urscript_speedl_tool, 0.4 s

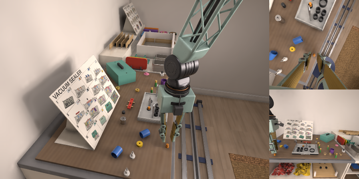R 160 597 549, 0 100 0, 100 0 6, 28. Base. Camera 674, 1 55 84, 100 -2 0

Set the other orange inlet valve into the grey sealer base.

speedl(in_tool([0.001, 0.001, 0.027, 0.00, 0.00, 0.00]), a=5)
rq_move(214)
set_base([0.000, 0.000, 0.000])
